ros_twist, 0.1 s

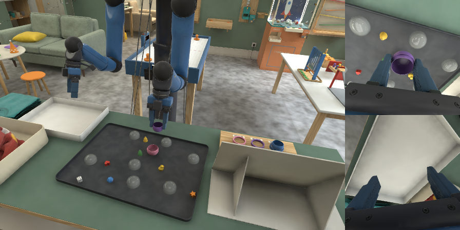R 478 -145 134, 31 5 -95, 39 90 18, 94. L 413 323 106, 22 7 -97, -34 94 -1, 45. Base. Camera 994 745 625, -71 -44 -55, -55 84 4

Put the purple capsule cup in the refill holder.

right_twist: {linear: {x: 0.000, y: 0.000, z: 0.000}, angular: {x: 0.00, y: 0.00, z: 0.00}}
right_gripper: {position: 0.094}
left_twist: {linear: {x: -0.124, y: 0.200, z: -0.003}, angular: {x: 0.04, y: 0.03, z: -0.01}}
left_gripper: {position: 0.035}
cmd_vel: {linear: {x: 0.000, y: 0.000}, angular: {z: 0.00}}
